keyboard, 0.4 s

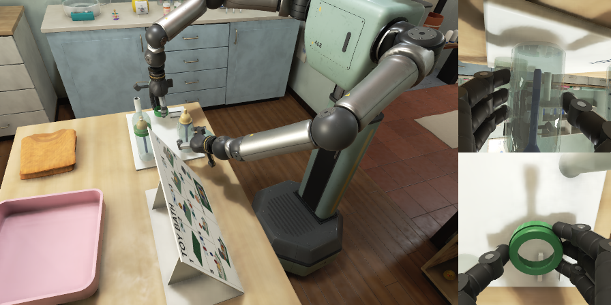R -246 700 1028, -1 100 0, -42 0 91, 53, tips 0 -34 144, 23 28 146, 0 36 146, -23 28 146. L -112 700 842, -57 44 69, -77 0 -64, 53, tips 0 36 144, 23 -32 147, 0 -34 147, -23 -33 147. Base. Camera 1569, 4 67 74, 100 -6 0

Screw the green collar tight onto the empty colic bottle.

R> d40 r68 s45 q10 x15 thumb 0 -3 1 index 0 2 1 middle 0 2 0 ring 0 3 1 L> x15
